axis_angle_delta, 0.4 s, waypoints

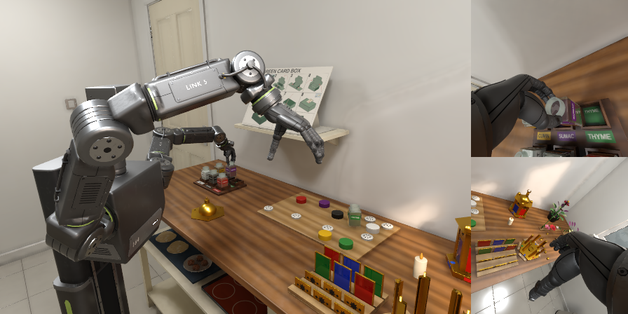R 567 -107 1299, 0 0 -100, 100 0 0, 81, tips 13 -10 103, 18 89 104, 3 90 105, -11 90 102, -24 88 86. L 185 806 984, 0 -1 -100, -23 -97 1, 30, tips 13 -15 105, 20 -58 105, 6 -57 104, -8 -36 47, -18 -35 43. Base. Camera 597 -741 1491, -23 93 -29, 97 22 -5

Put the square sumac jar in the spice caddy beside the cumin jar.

right position: 0.0 0.0 0.0
left position: -2.7 2.3 -1.0; rotation: 0.05 0.12 0.99 4.5; gripper: 1.5; thumb: 0.1 -1.6 -0.3; index: -0.2 1.0 -0.3; middle: 0.0 0.5 -0.2; ring: 0.0 0.0 0.0; little: 0.0 0.0 0.0
base: 0.0 0.0 0.0
